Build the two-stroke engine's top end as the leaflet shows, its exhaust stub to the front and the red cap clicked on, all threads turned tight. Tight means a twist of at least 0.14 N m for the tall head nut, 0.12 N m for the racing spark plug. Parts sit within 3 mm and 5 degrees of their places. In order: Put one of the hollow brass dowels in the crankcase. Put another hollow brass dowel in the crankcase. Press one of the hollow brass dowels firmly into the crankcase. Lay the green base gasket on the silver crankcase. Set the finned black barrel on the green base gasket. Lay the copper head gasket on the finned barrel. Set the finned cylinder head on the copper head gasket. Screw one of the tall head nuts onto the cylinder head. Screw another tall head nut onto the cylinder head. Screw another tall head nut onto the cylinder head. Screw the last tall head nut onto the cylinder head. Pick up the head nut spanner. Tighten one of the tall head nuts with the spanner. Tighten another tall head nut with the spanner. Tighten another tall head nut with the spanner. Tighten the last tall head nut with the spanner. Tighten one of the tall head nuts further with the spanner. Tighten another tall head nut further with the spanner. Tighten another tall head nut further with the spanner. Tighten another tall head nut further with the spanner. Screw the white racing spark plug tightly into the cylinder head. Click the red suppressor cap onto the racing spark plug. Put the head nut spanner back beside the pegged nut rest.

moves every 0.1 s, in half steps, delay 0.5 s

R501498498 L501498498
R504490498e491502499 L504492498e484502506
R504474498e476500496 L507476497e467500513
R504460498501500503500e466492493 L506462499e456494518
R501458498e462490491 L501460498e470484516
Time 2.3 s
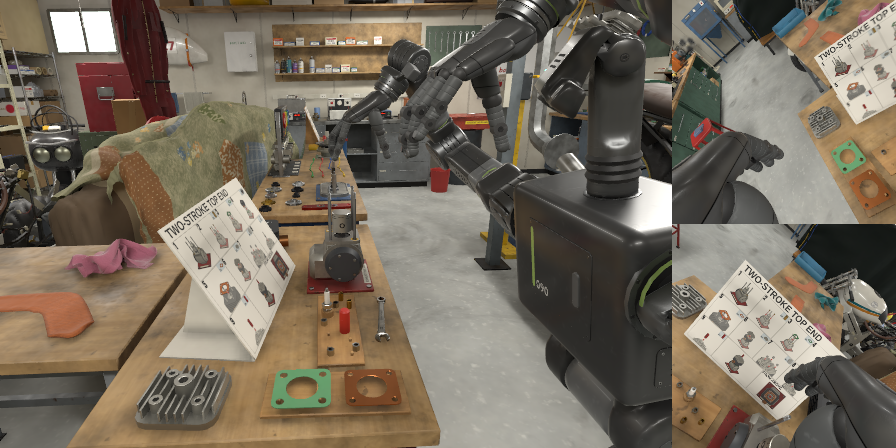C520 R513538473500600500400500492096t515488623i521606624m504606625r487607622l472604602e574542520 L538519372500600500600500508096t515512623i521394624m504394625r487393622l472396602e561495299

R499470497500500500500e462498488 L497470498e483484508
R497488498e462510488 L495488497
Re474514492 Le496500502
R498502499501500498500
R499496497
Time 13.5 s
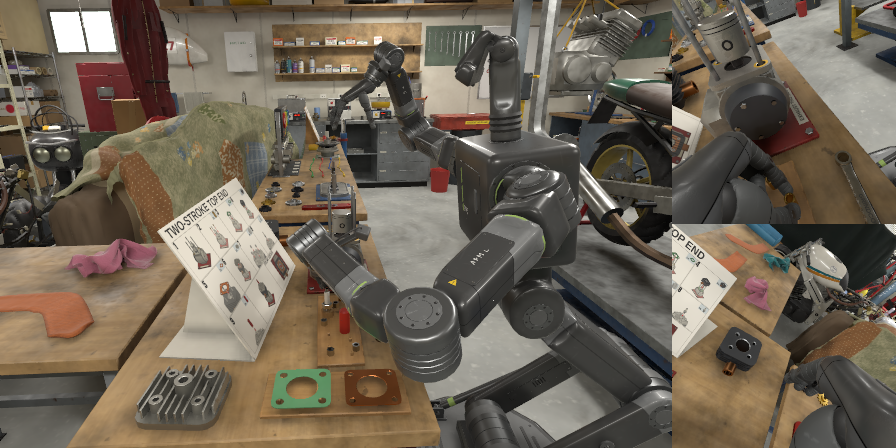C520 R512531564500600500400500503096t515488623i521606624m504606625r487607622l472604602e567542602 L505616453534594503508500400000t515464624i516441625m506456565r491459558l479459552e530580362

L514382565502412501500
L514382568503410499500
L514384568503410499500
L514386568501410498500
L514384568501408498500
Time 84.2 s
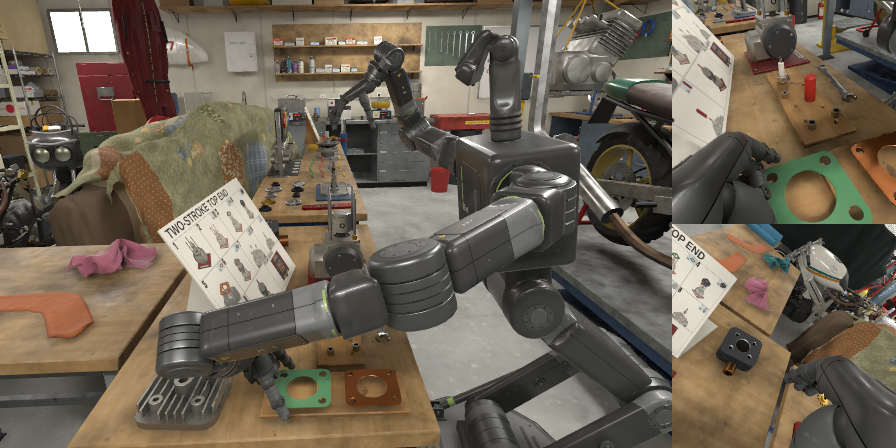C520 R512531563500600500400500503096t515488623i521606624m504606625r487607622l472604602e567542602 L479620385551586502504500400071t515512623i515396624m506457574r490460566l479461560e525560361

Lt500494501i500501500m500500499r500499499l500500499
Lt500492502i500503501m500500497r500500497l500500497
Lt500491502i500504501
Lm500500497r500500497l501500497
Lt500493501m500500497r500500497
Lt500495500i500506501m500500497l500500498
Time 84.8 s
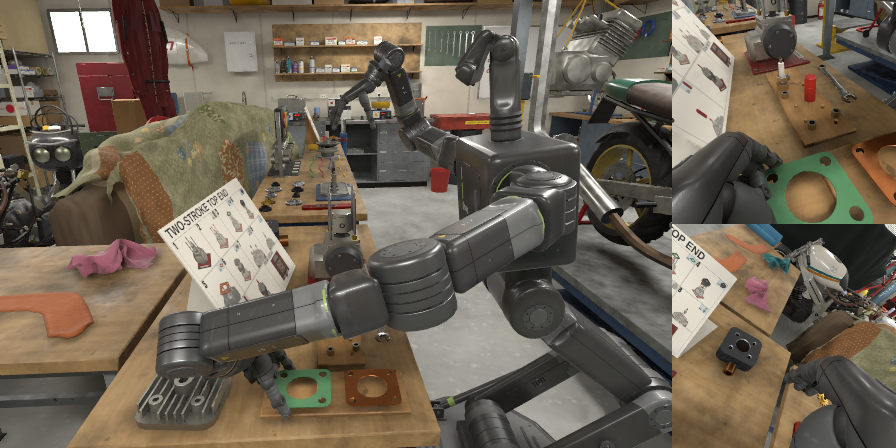C520 R512531563500600500400500503096t515488623i521606624m504606625r487607622l472604602e567542602 L479620385551586502504500400062t515506624i515402626m506457574r490460566l479461560e525560361

Lm500500497r499499498l500499498
hold
L502494501t500494501m500499498r500499498l500499499
L500486500
L501478498
L501476498m500500499r499499499l500500499
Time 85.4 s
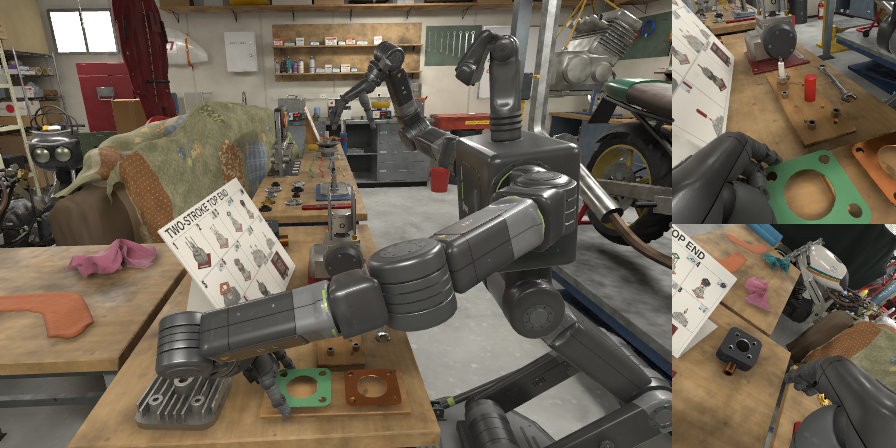C520 R512531563500600500400500503096t515488623i521606624m504606625r487607622l472604602e567542602 L479620384551586502504500400060t515503625i515401626m506456569r491460561l479461555e525560361

L503482499
hold
hold
hold
L505484518501492498500e511486488
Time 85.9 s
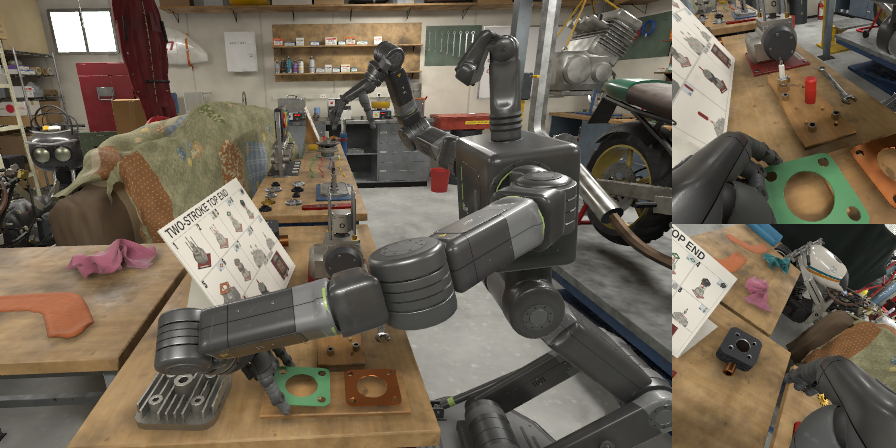C520 R512531563500600500400500503096t515488623i521606624m504606625r487607622l472604602e567542602 L479618385551586501504500400060t515504624i515402626m506456566r490459559l479459553e525559361

L511466541501484498500e521474473
L518446566499472497500
L521434582499464497500
L523426593501456496500
L524422599503454495500e547466460
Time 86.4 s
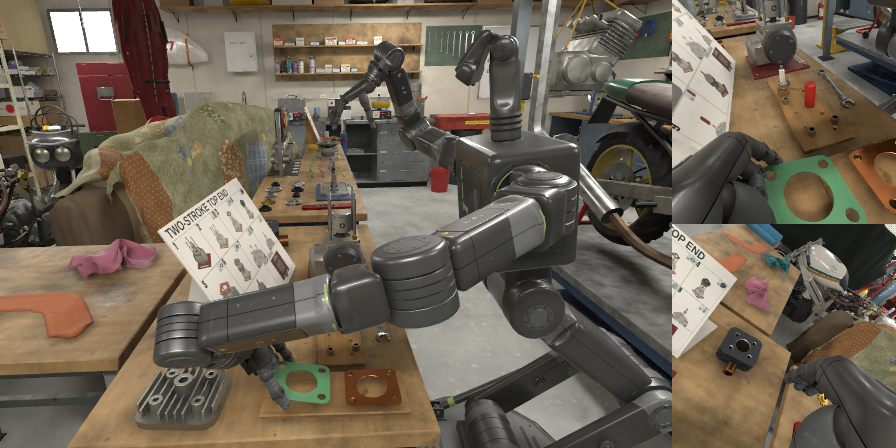C520 R512531563500600500400500503096t515488623i521606624m504606625r487607622l472604602e567542602 L479616384551586502504500400060t515504624i515402626m506456565r490458558l478459553e525558360

L526420600503454495500e543464466
L526420600503454495500e538464473
L528422601503454495500e531468480
L528420601503454495500e527464485
L528422601503454495500e516462494
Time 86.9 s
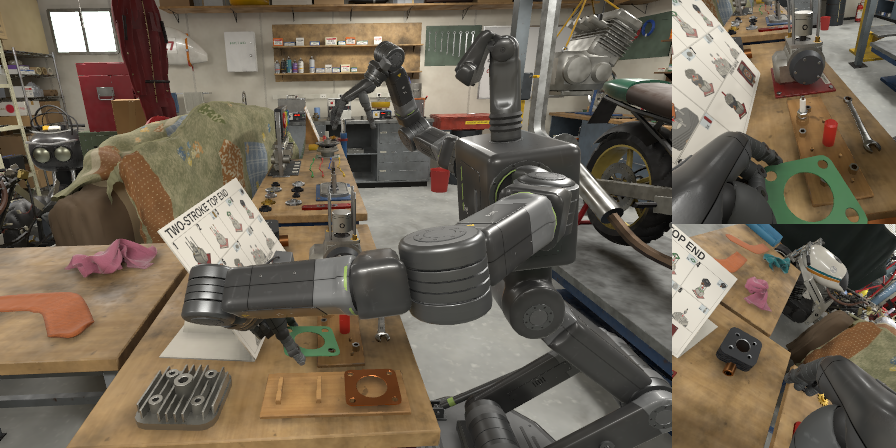C520 R512531563500600500400500503096t515488623i521606624m504606625r487607622l472604602e567542602 L482605400552585513526499403060t515504624i515402626m506456565r490458558l478459553e533551351

L526420600503454495500e510452500
L528422601505454496500e503448509
L528420601505454496500e499430519
L529420602505454496500
L528422601505454496500
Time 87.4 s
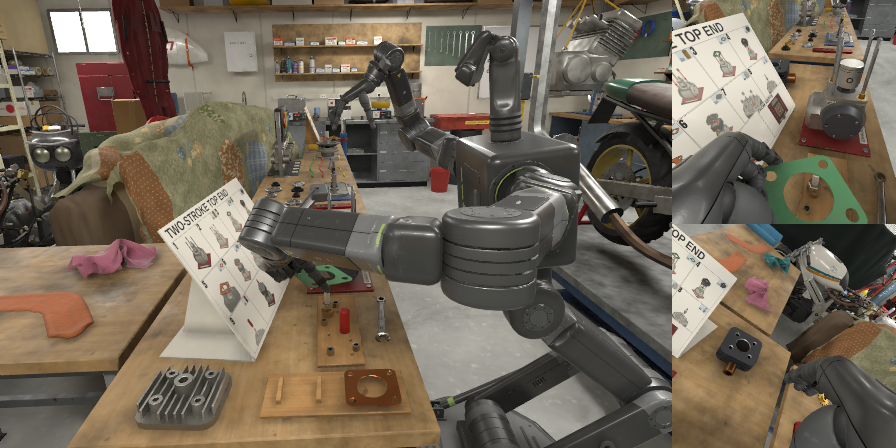C520 R512531563500600500400500503096t515488623i521606624m504606625r487607622l472604602e567542602 L488586425546582533559499419060t515504624i515402626m506456565r490458558l478459553e542543345

L529422602505454496500
L528422601505454496500
L529420602504454498500e510366594
L528422601506452499500e504390600
L530430605507452497500e495412606
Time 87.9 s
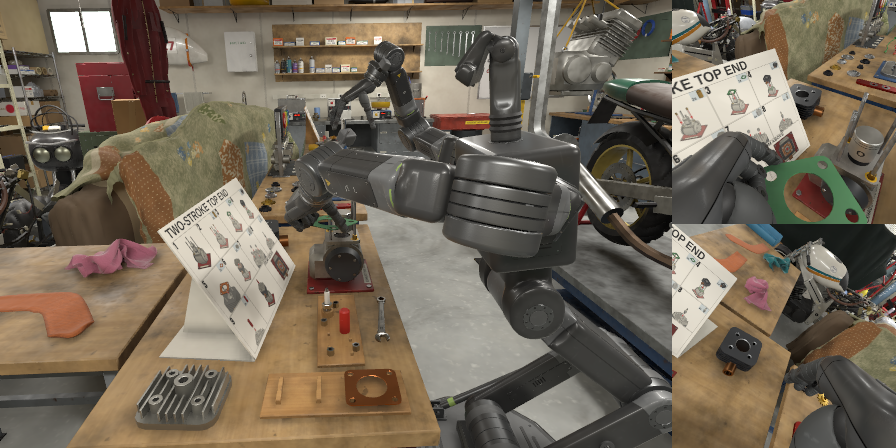C520 R512531563500600500400500503096t515488623i521606624m504606625r487607622l472604602e567542602 L493568450533580550584499446060t515504624i515402626m506456565r490458558l478459553e543528348

L528448601508454498500e483438610
L520504574506464499500e473466593
L512560540506478499500e461498563
L504582512e461516536
L502566501
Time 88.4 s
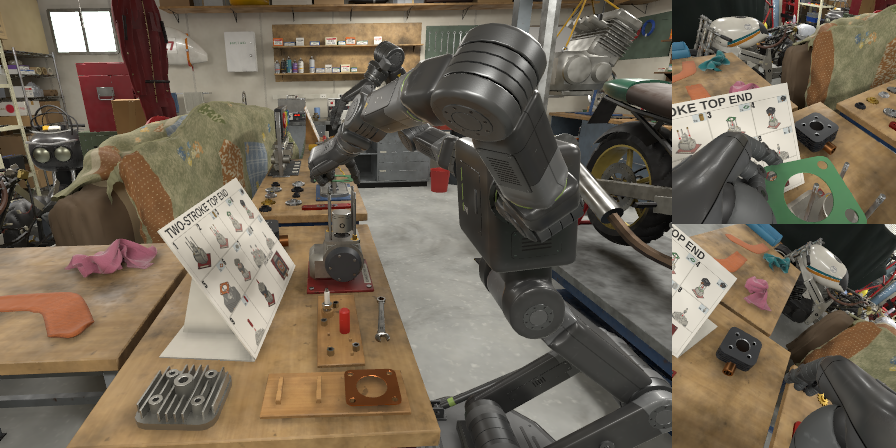C520 R512531564500600500400500503096t515488623i521606624m504606625r487607622l472604602e567542602 L499550475514578561598498480060t515504624i515402626m506456565r490458558l478459553e543500367

L501536498
L502514497
hold
hold
hold
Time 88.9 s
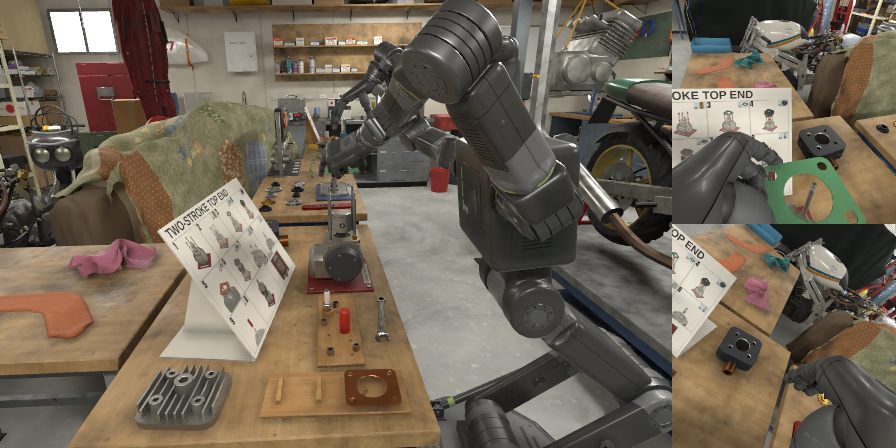C520 R512531564500600500400500503096t515488623i521606624m504606625r487607622l472604602e566542602 L503553491499576565600498504060t515504624i515402626m506456565r490458558l478459553e537493386

hold
L499498497
L501498496
hold
L501500496
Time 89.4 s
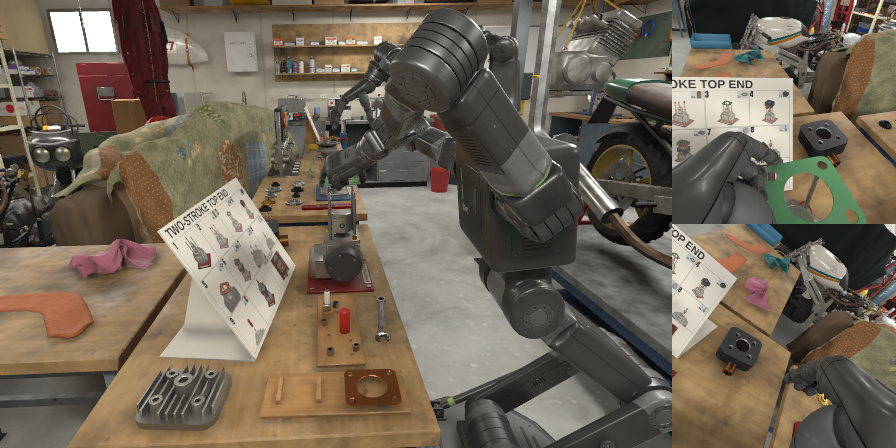C520 R512531564500600500400500503096t515488623i521606624m504606625r487607622l472604602e566542602 L503558491499575566600498505060t515504624i515402626m506456565r490458558l478459553e534495387

hold
hold
Lt501495501i499505501
L501504498
L501518498503500499500
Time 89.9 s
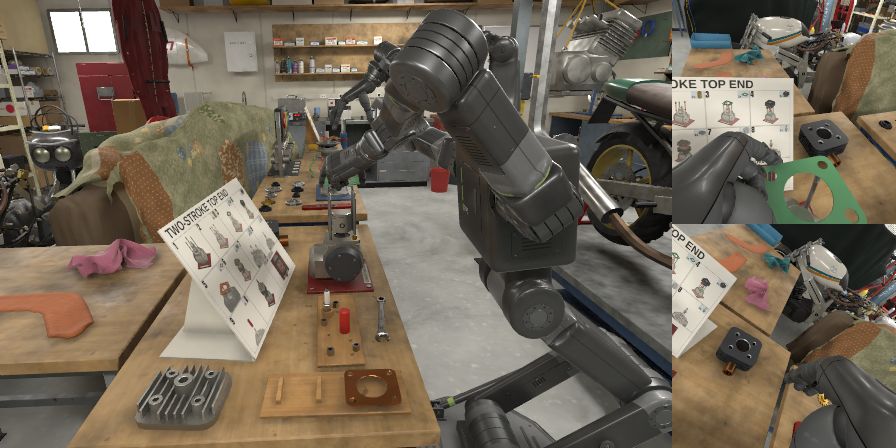C520 R512531564500600500400500503096t515488623i521606624m504606625r487607622l472604602e566542602 L503558491499575566600498505060t515504624i515402626m506456565r490458558l478459553e534495386

L501528498
L501526498503502499500
L501518498
L501514498
L501510498
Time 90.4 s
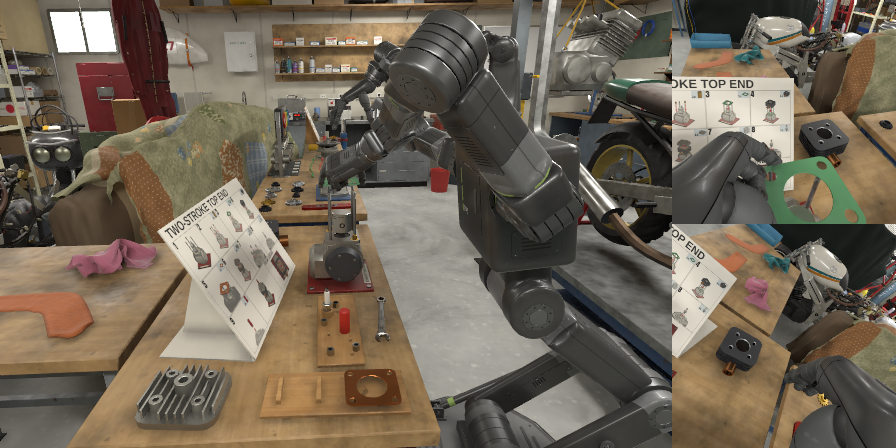C520 R512531564500600500400500503096t515488623i521606624m504606625r487607622l472604602e566542602 L502558490499575566600498505060t515504624i515402626m506456565r490458558l478459553e534495386

Le500496507
hold
Lt499495501i501506502
L502498497
Lt499493501
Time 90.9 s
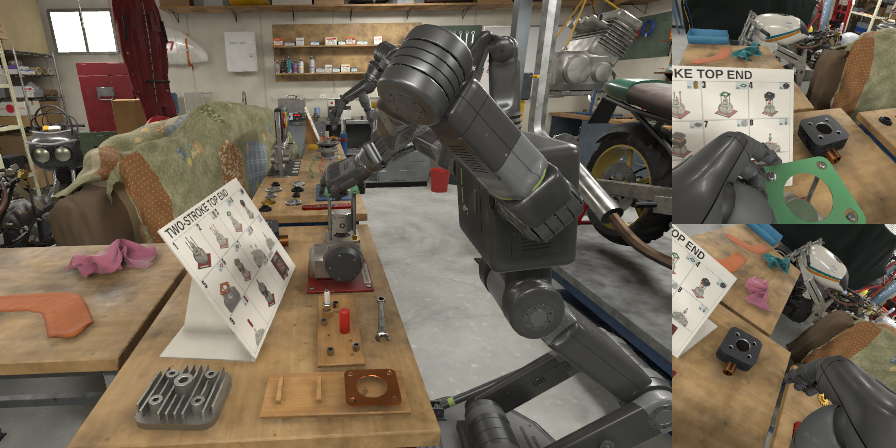C520 R512531564500600500400500503096t515488623i521606624m504606625r487607622l472604602e566542602 L502564491500574567600497504060t516504624i514402626m506456565r490458558l478459553e530499386

hold
Lt500495501
hold
hold
hold
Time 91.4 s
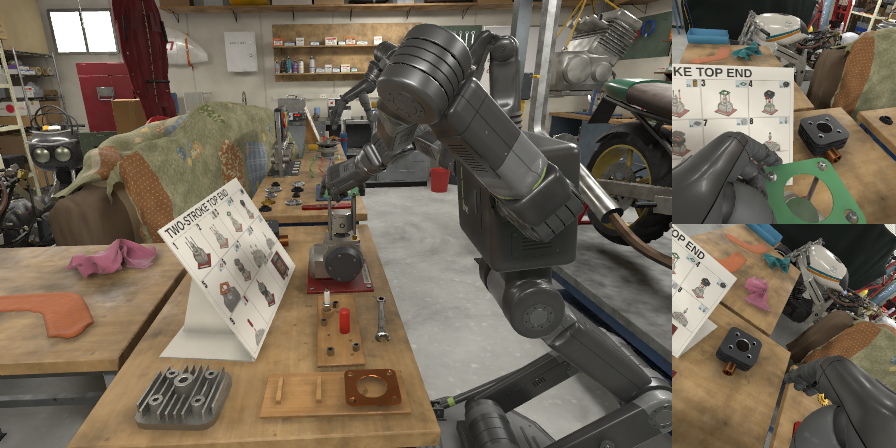C520 R512531564500600500400500503096t515488623i521606624m504606625r487607622l472604602e567542602 L502565491500574567600497504059t515503625i515403626m506456565r490458558l478459553e530499387

hold
hold
hold
hold
hold
hold
Lt500495500
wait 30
L499502497t500497500i500498499
L497504498t500496501i500499500
L495508497t500495501i500500499
L492510497
L495516497i500501500
L497520498
L497522498
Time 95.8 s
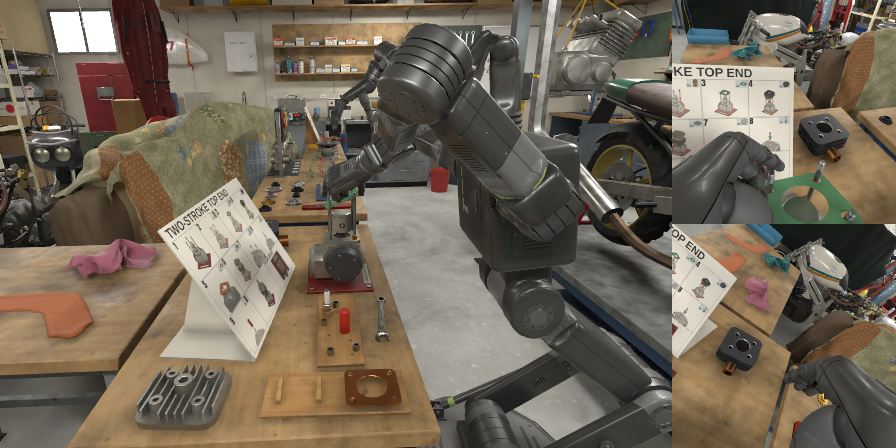C520 R512531564500600500400500503096t515488623i521606624m504606625r487607622l472604602e567542602 L503565491500574567600497504054t515501625i515408627m506456565r490458558l478459553e530499387

L497522498
L497516498
hold
hold
hold
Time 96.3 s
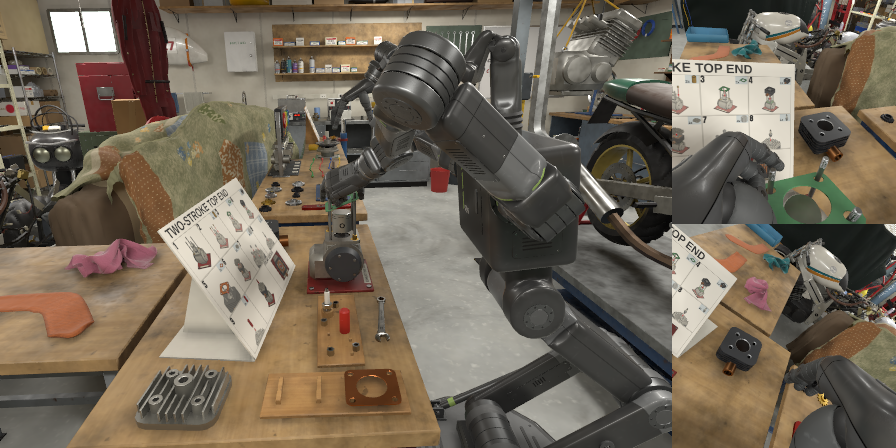C520 R512531564500600500400500503096t515488623i521606624m504606625r487607622l472604602e567542602 L502568491500574567600497503056t516503625i515408627m506456565r490458558l478459553e528501387

L498508499
L499518497e484522501
L499526497e476536500
L499524497e477536499
L499516497e484524501
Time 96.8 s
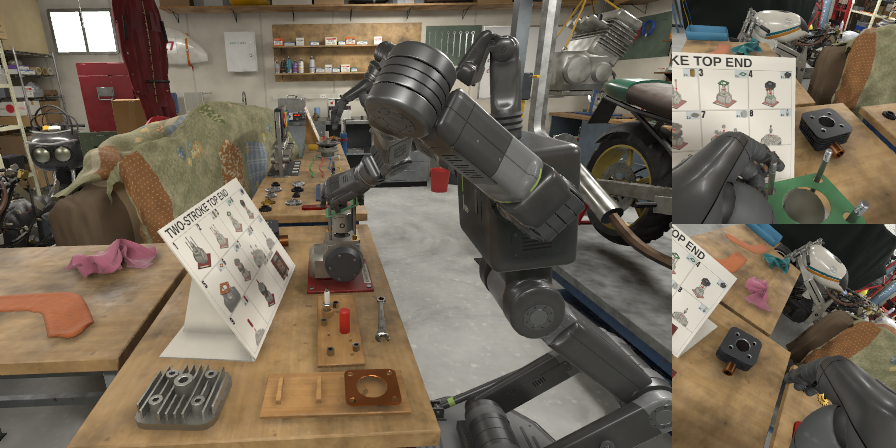C520 R512531564500600500400500503096t515488623i521606624m504606625r487607622l472604602e567542602 L502571491500574567600497503056t516503625i515408627m506456565r490458558l478459553e526504387

Le492514502
hold
hold
L498512499
L498524499e482530502
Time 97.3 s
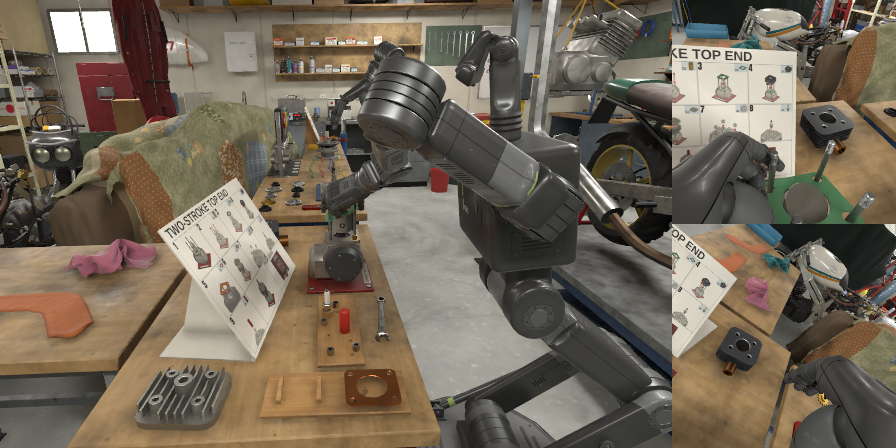C520 R512531564500600500400500503096t515488623i521606624m504606625r487607622l472604602e566542602 L502575491500574567600497504056t516502625i515408627m506456565r490458558l478459553e522508387

L498534499e473550501
L497534498e476548500
L498534496e480540501
L498530496
L499526497
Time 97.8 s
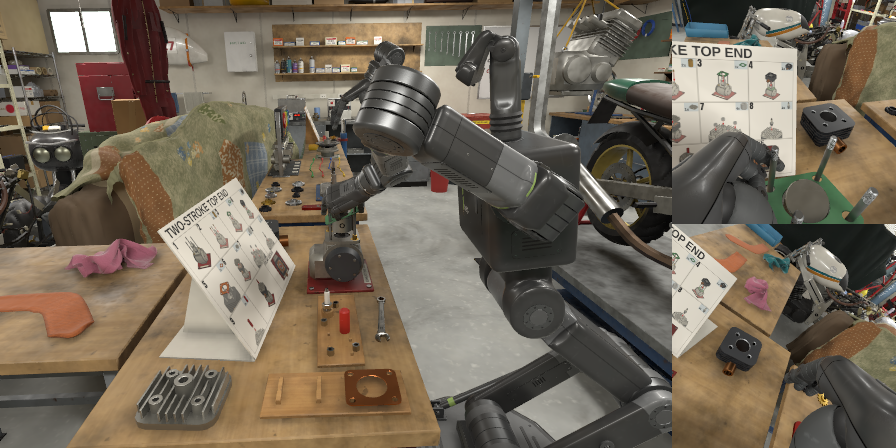C520 R512531564500600500400500503096t515488623i521606624m504606625r487607622l472604602e566542602 L502576491500574567600497504055t516502625i515408627m506456565r490458558l478459553e521511387

L498520499e487530501
L498514499e490526500
hold
hold
hold
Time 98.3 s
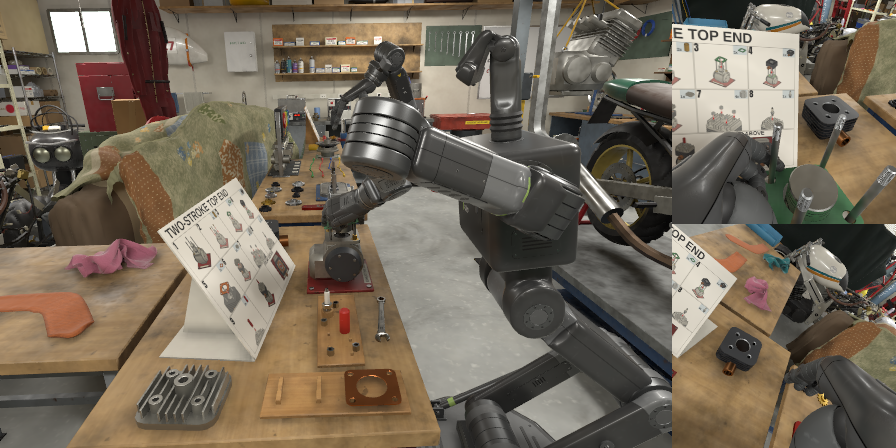C520 R512531564500600500400500503096t515488623i521606624m504606625r487607622l472604602e567542602 L502584490500574567600497504056t516502625i515408627m506456565r490458558l478459553e516520387

hold
L498504496
L498510496
L499514497t500497500i500497499m500500502r500500502l501500501
L499514497t500504500i500491498m500500506r500501504l500500503e492524497
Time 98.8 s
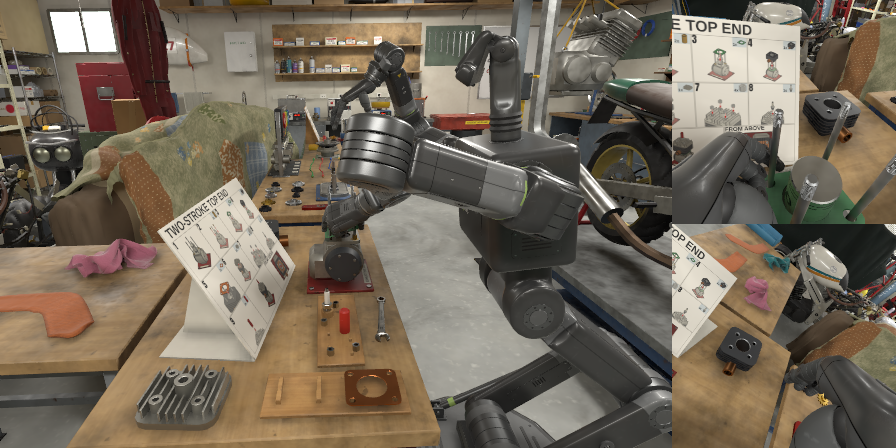C520 R512531564500600500400500503096t515488623i521606624m504606625r487607622l472604602e566542602 L502587491500574567600497503055t516502625i515408627m506456565r490458558l478459553e515524387

L501510498t499509498i500488497m500500506l500501503e492528497
L502506497t499508498m500500506l501503504e493532495
Lm500501504r500500502l501502503
L503500499t500502500r500500502
Lm500500501r500500502
L503498499r500500502l500499501
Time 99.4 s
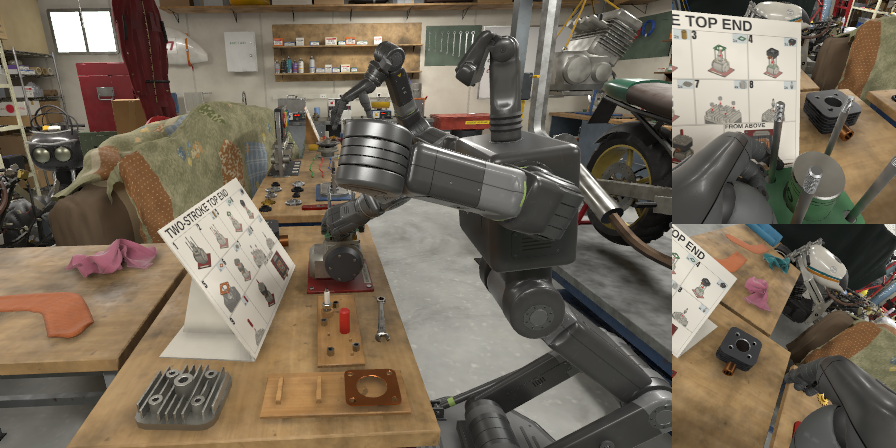C520 R512531564500600500400500503096t515488623i521606624m504606625r487607622l472604602e567542602 L502590491500574567600497504059t516504625i515404626m506456568r490459560l478460554e514527387

Lr500500502
Ll500499501
hold
hold
hold
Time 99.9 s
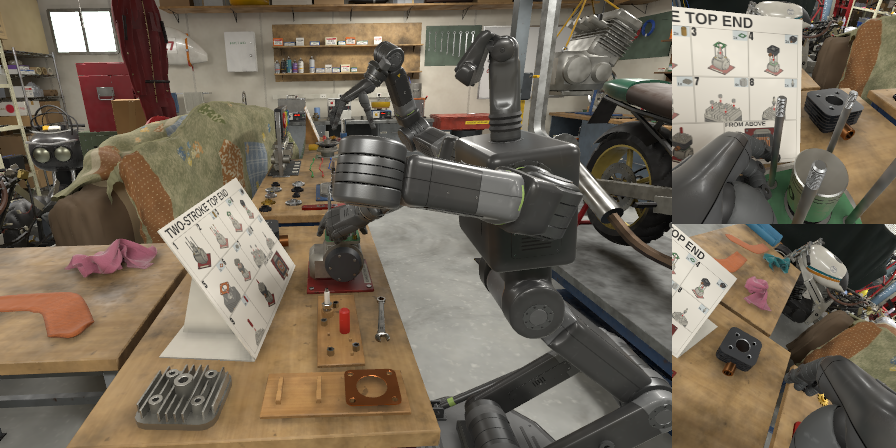C520 R512531564500600500400500503096t515488623i521606624m504606625r487607622l472604602e567542602 L502591490499574567600497504071t515512623i515396624m506457574r490460564l479462558e513531386

L503498499
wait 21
L503480488
L504460476
L504434459
L504420445e552444434
L506410434e569436421
L508410432
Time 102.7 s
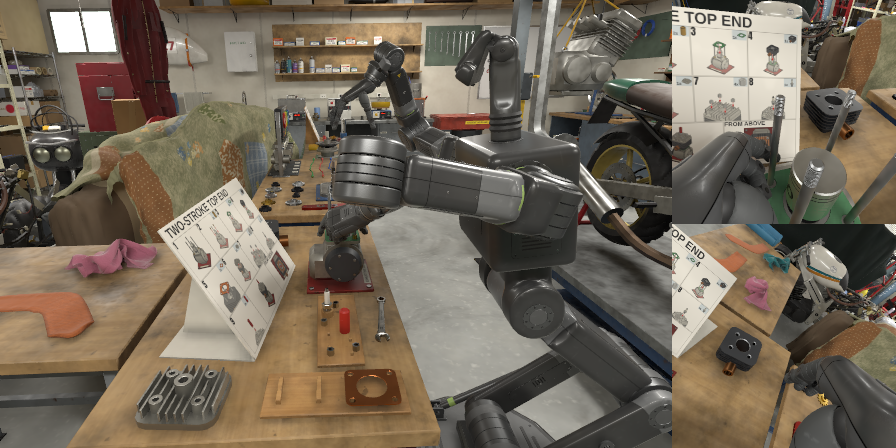C520 R512531564500600500400500503096t515488623i521606624m504606625r487607622l472604602e567542602 L502591491500574567600497504071t515511623i515396624m506456574r490459566l478461560e513531386

L506420441
L504440455
L501466474
L501484488
hold
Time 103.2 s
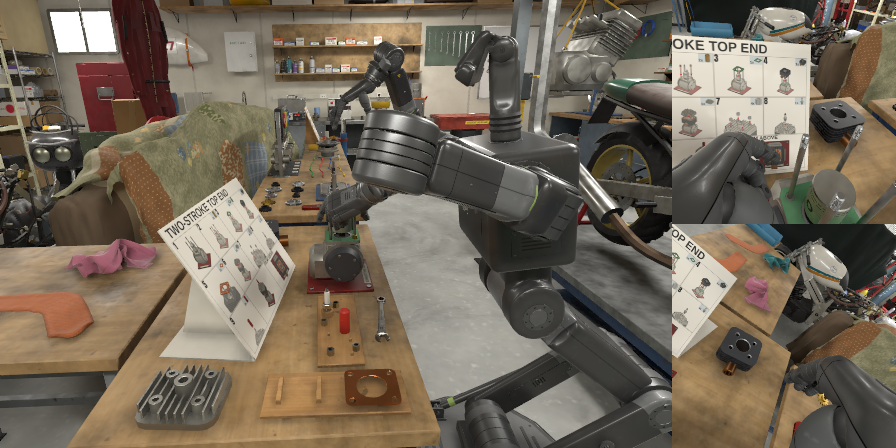C520 R512531563500600500400500503096t515488623i521606624m504606625r487607622l472604602e566542602 L503577481499574567600497504071t515511623i515396624m506456574r490459566l478461560e522521374

hold
hold
hold
hold
L499500497
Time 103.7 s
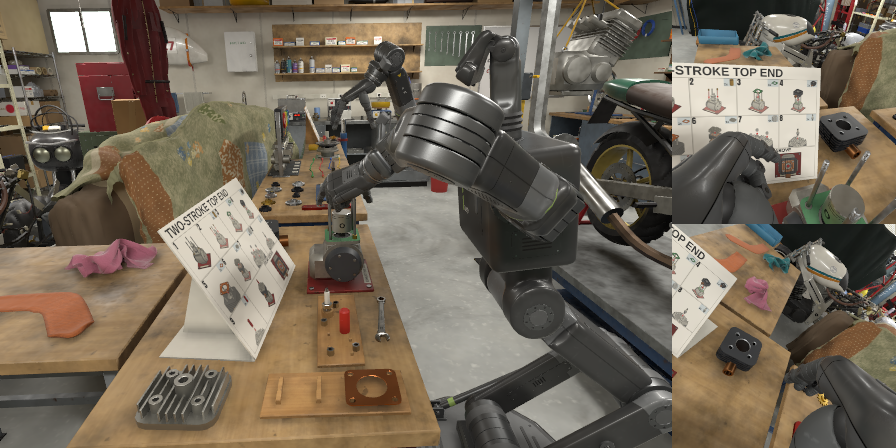C520 R512531564500600500400500503096t515488623i521606624m504606625r487607622l472604602e567542602 L504564472500574567600497504071t515511623i515396624m506456574r490459566l478461560e533515363

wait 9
Ri501500500r500495501
Rm501500500r500472499l501485506
Ri502500500m502500500r501440477l505454502
Rr502443452l507438477
Rr506469449l506455454
Rr502493473l504484459
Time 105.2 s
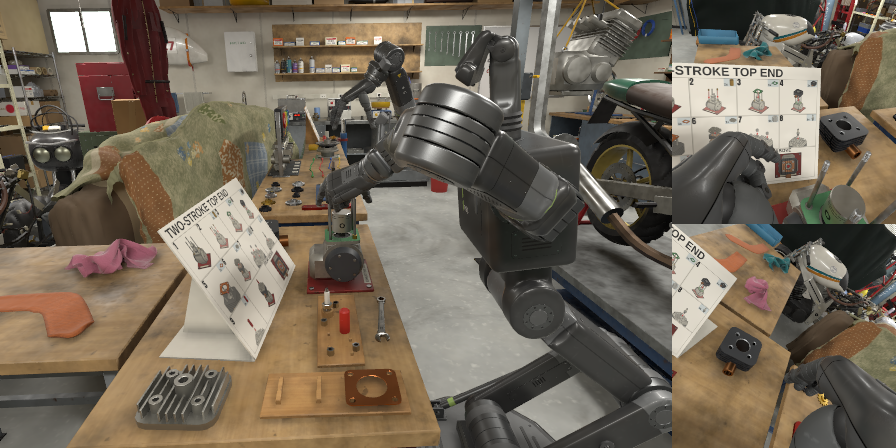C520 R512531564500600500400500503096t515488623i521606624m504606625r487607622l472604602e567542602 L503564472500574567600497504071t515511623i515396624m506456574r490459566l478461560e533516363

Rr500500492
Rr500501496l501500495
Rl501500498
Lm500500501
Li502499500m499499511r500501505l501501501
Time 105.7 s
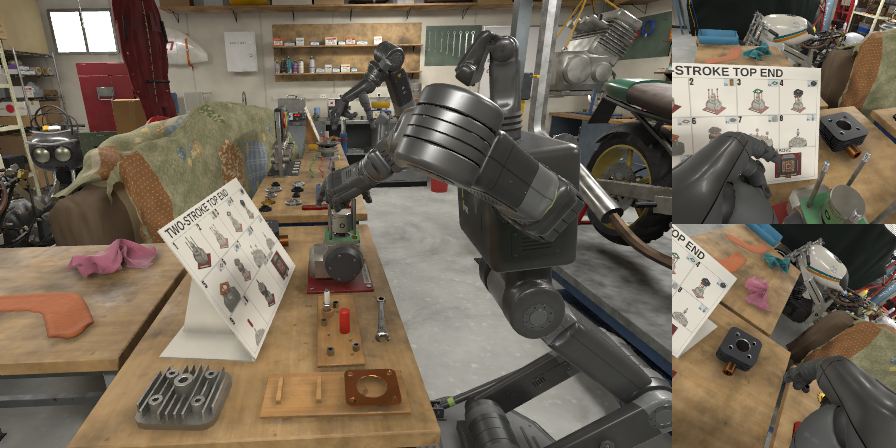C520 R512531564500600500400500503096t515488623i523605624m506606625r490540577l478539581e567542602 L503564472500574567600497504071t515511623i515396624m506456574r490459566l478461560e533516363

Li504499500m498486534r500501523l502503513
Lt500501500i505499500m498464546r498477549l499491538
Lm499443535r496444549l493458546
Lm500453515r498442528l491438527
Lm500473501r500462505l493449504
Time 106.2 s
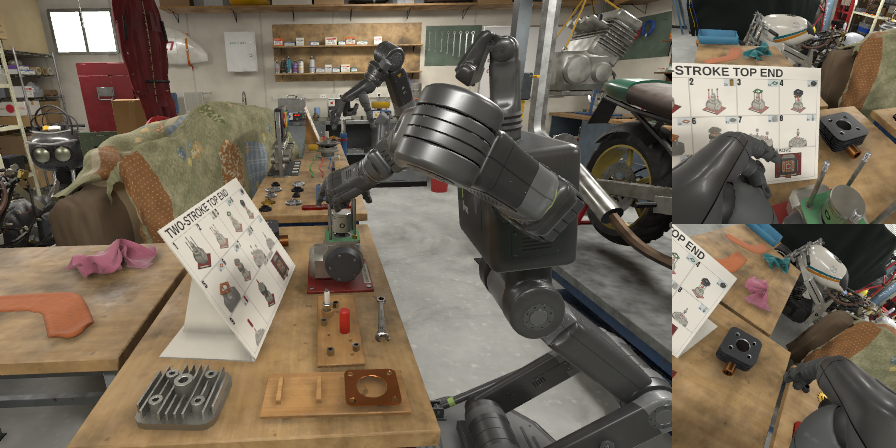C520 R512531564500600500400500503096t515488623i523606624m506606625r491540566l479539560e567542602 L503564472500574567600497504071t515511623i515396624m506456575r490459566l478461560e533516363

Lm500490499r501481498l500476495
Ll501492496
R491506496501506498500t500505501i500491501m500494500 L502504487497506501500l501495497
R475520495501514496500t500511501i500486501m500489500 L505516465490518500500
R450538492500526493500t500511501i501487500m500488500e491492496 L505532436483532500500r500499500l500498499e549522439
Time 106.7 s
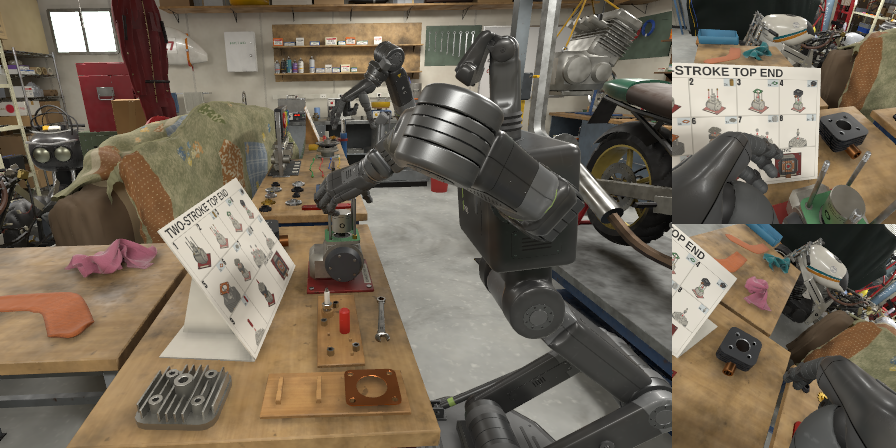C520 R512531564500600500400500503096t515488623i523606624m506606625r491540566l479539560e567542602 L503564472500574567600497504096t515512623i521394624m504403626r487413624l473423610e533516363

R429552490498536492500t500513500i501489500m500488500e483488493 L506546414476544503500
R419560491497542491500t500512500i500495500m500488500e469490489 L508550404474550506500
R414568492496544488500t500511500i500494500m500489500e454494483 L510554400472556510500
R411572492496546488500t500505500i500495500m501495500e447496478 L511558399472558512500
R405572493495548489500t500506500i500496500m500497500l500500499e442494472 L512560394473560515500
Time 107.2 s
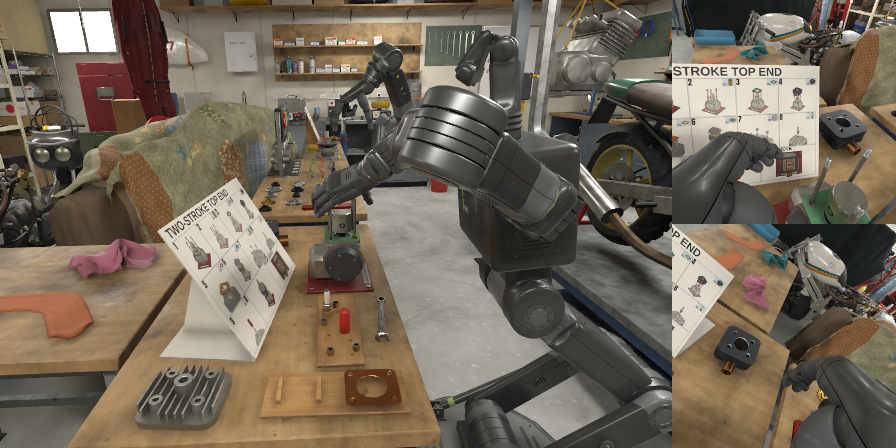C520 R510532564501600500400501507090t515493624i523596626m506600625r491540566l479539560e565543602 L504566470502576565600498499096t515512623i521394624m504393625r488394622l472396602e535517360

R402572491495550489500t501522497i499489499m500490498r499500497l500500498e438492467 L515562389471562517500
R404574492492550490500t500505500i500497500m500497500r499500500l500500499e432496461 L518562389474562521500
R404576492492550490500t500494500i500502500m500502500r500500501l500500501 L519564387474564524500
R404578495491550492500m500505501l500500501 L519564387476564527500
R402574494491552492500i500503500 L519560387480564530500
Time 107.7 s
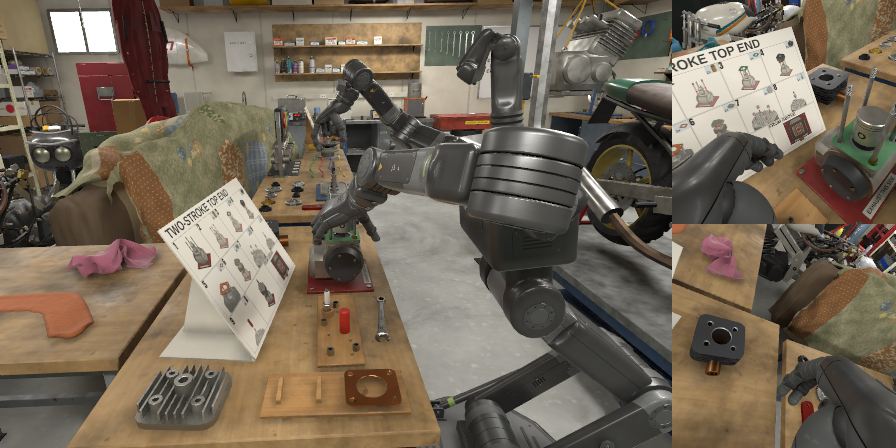C520 R492547562510599496408511538058t515510624i524584625m506583625r491540566l479539560e557540598 L506578447520588543592498461096t515512623i521394624m504393625r488393622l472396602e550526344

R404576495490552493500 L521564388482562529500
R405576493489552495500 L522564387486562531500
R405578493488550497500 L519564387489560531500
R407576494488548497500 L519558394491556530500
R417570494488544497500 L515544418496544524500
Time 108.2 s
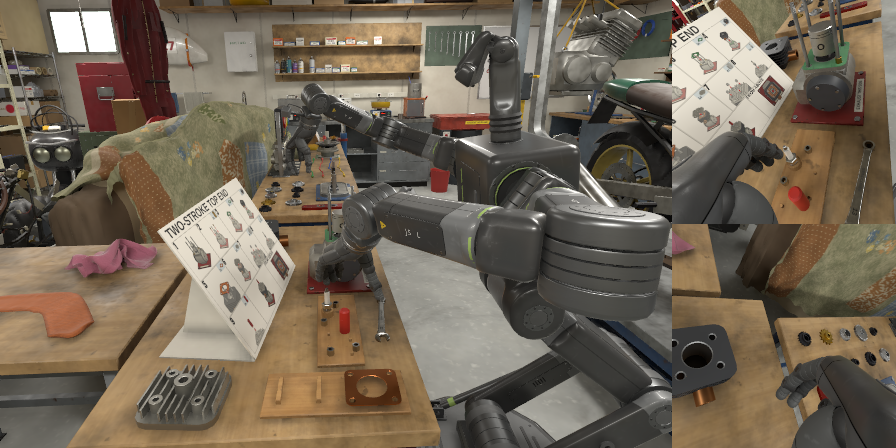C520 R468565560515598484432522570052t515514624i524581625m506581625r490540566l479539560e541541589 L509594420518597514562499422096t515512623i521394624m504393625r488393622l472396602e565542334

R427566496489538498500 L511532442498534518500
R452562496493528500500 L507518466498520511500
R477558499
R494540501 L504500498499502502500
hold
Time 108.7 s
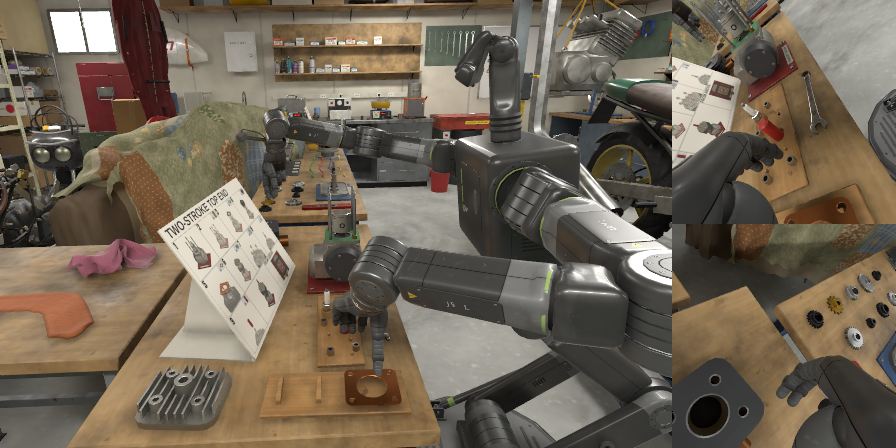C520 R445584558511595470467532589055t515512624i524582625m506582625r490540566l479539560e523545571 L513609393497600500519500402096t515512623i521394624m504393625r488393622l472396602e583553331

hold
hold
hold
hold
hold
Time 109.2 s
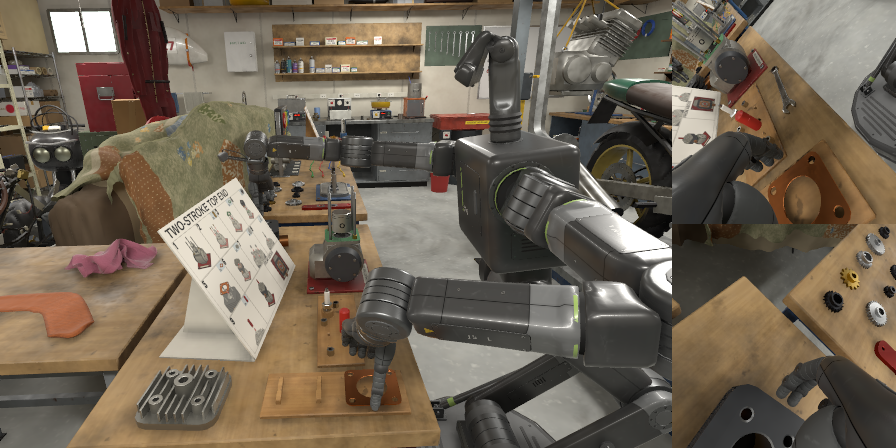C520 R434598557506593463486537592055t515512624i524582625m506582625r490540566l479539560e515550555 L514614384488599500503500400096t515512623i521394624m504393625r488393622l472396602e587555331

R503496502 L501496506
hold
hold
R503498502
hold
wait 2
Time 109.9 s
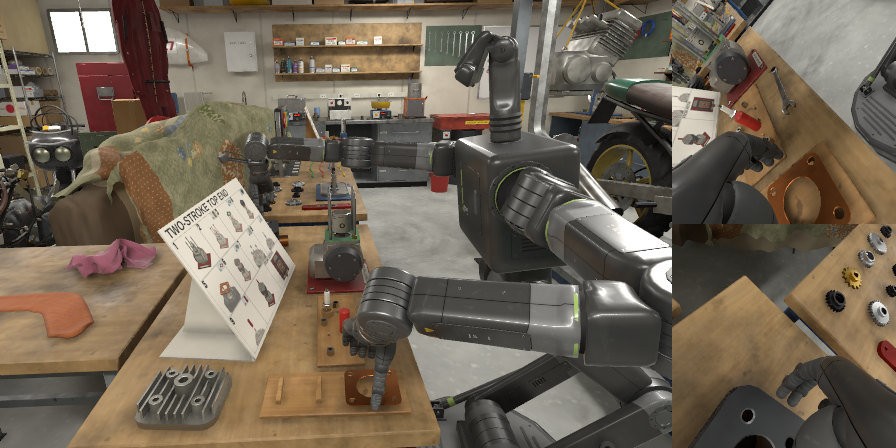C520 R434599557506593463485537592055t515512624i524582625m506582625r490540566l479539560e515550556 L514614384488599500503500400096t515512623i521394624m504393625r488393622l472396602e587555331

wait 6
R502498501
hold
hold
R503508502
R505524506
R505540506
R504546505
R502540501
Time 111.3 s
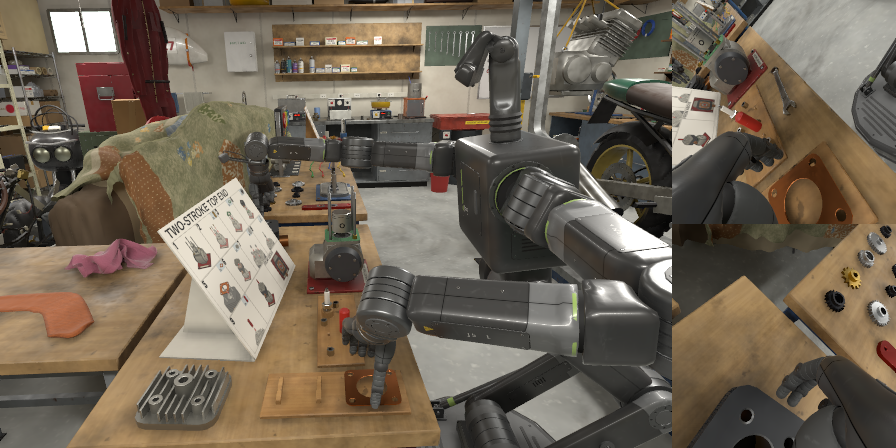C520 R434598557506593463485537592055t515512624i524582625m506582625r490540566l479539560e515550556 L514614385488599500503500400096t515512623i521394624m504393625r488393622l472396602e587555331

R503532502
R502518501
R503508502
hold
hold
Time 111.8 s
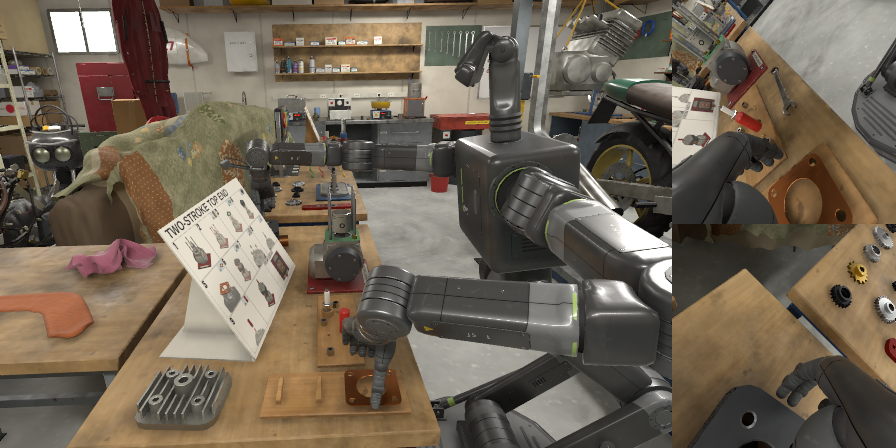C520 R435605558506593463485537592055t515512624i524582625m506582625r490540566l479539560e515553557 L514614385488599500503500400096t515512623i521394624m504393625r488393622l472396602e587555331

R502498501
hold
hold
hold
hold
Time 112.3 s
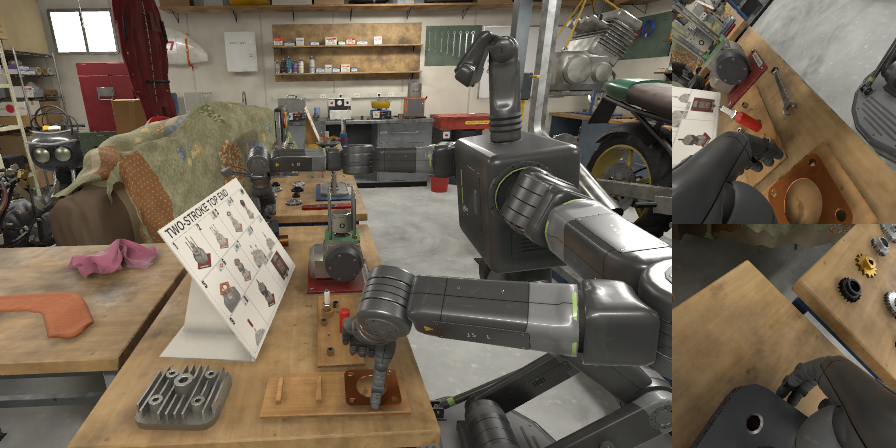C520 R435610558506593463485537592055t515512624i524582625m506582625r490540566l479539560e516556557 L514614385488599500503500400096t515512623i521394624m504393625r488393622l472396602e587555331

Rt500502500i500499500m500499500
Rt500506500i500495500m500495500
hold
Rt500505500i500495500m500495500
Rt500504500i500495500m500495500
Rt500499500i500495500m500495500
Rt500499500i500501500m500499500
Rt502524495i499489498m500489497r500500498l500501499
Rt504546482i498478494m499479491r500500497l501500497
Rt507556471i497470490m499472487l501500497
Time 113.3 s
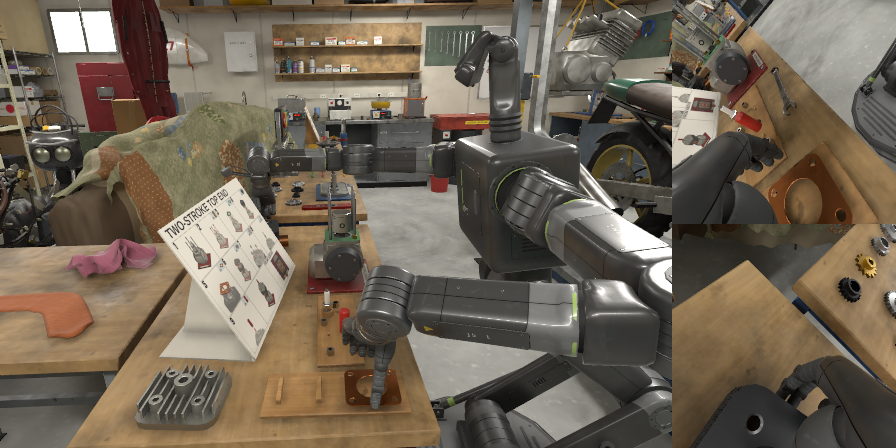C520 R435610558506593463485537592043t515518624i524576625m506576625r490540566l479539560e516556557 L514614385488599500503500400096t515512623i521394624m504393625r488393622l472396602e587555331

R503498502497502501500m499471487r500500497l501501497
Rt507555470i497469489m499469486r500500497l501500497
R502498504r500500497l500500498
Rr500500497l500500498
hold
Rt508555469m498471487r500501497l500501498
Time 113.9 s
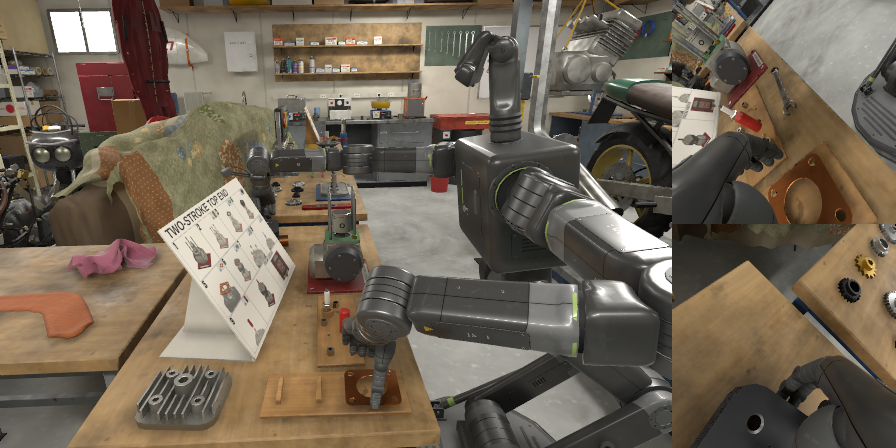C520 R435610557506593464485536592037t515521624i524573625m506574625r490540563l479539557e516556557 L514614385488599500503500400096t515512623i521394624m504393625r488393622l472396602e587555331

hold
hold
Rt507555468i492473490m493474488r499501499l500501499
hold
hold
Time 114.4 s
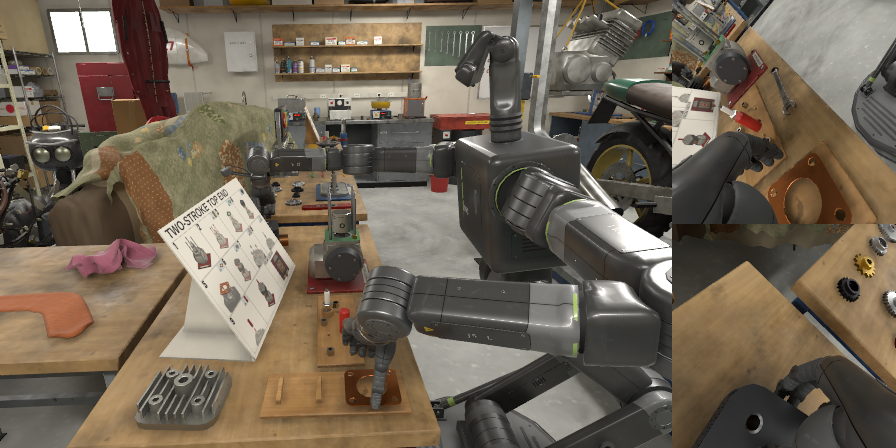C520 R435609557505593464486537592035t515521624i527571625m508572625r491540559l479540553e515556557 L514614385488599500503500400096t515512623i521394624m504393625r488393622l472396602e587555331

Rt510554469i499471489r500501499l500501499
R505504503497500498500
hold
hold
Rt504555469m506476489
